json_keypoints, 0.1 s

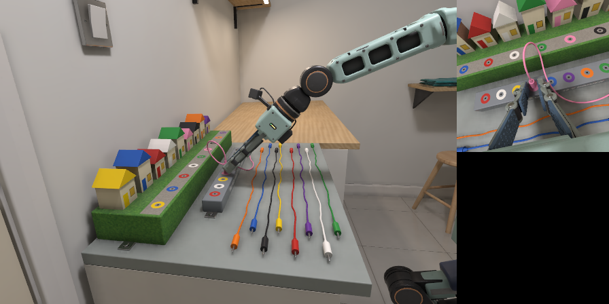R 697 20 59, 70 0 -71, 0 -100 0, 21. Base. Camera 559 659 303, 21 -93 -31, -98 -21 -5
{"arm": {"points": [612.6, 20.0, 144.4, 697.0, 40.4, 59.1, 696.9, -0.3, 59.0]}, "base": [0.0, 0.0, 0.000]}

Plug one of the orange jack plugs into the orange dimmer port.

{"arm": {"points": [608.1, 20.0, 148.8, 692.5, 40.3, 63.5, 692.5, -0.3, 63.4]}, "base": [0.0, -0.1, 0.000]}
